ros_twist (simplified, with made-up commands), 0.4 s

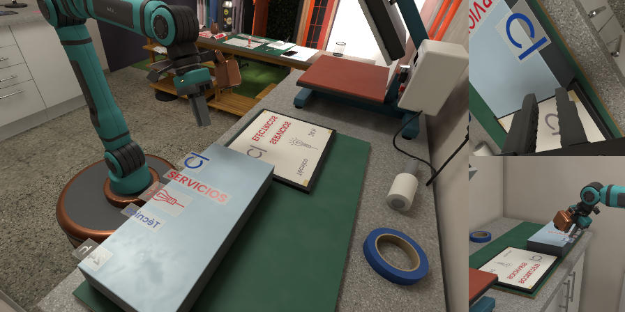R 501 -258 139, 34 -29 -89, -65 61 -45, 19. Camera 652 -794 474, -9 77 -63, 99 16 5

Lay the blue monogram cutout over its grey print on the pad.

twist: {linear: {x: -0.105, y: -0.054, z: -0.039}, angular: {x: -0.31, y: -0.51, z: 0.63}}
gripper: {position: 0.019}
